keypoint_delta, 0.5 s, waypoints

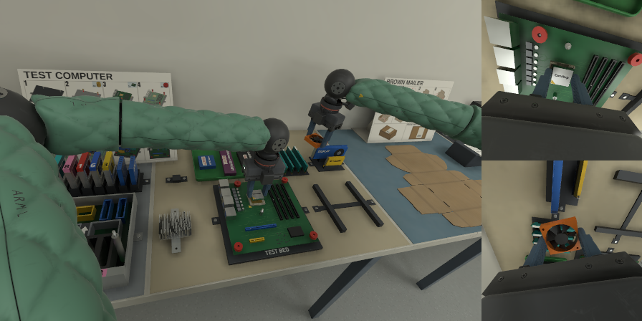R 342 447 706, 0 100 0, 56 0 -83, 59. L 124 524 488, 1 100 -1, 97 0 24, 39. Base. Camera 1380, 9 64 77, 99 -14 0

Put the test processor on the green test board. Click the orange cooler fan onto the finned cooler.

R499500499503500495497500505 L498501498497499500506499501 B500500500
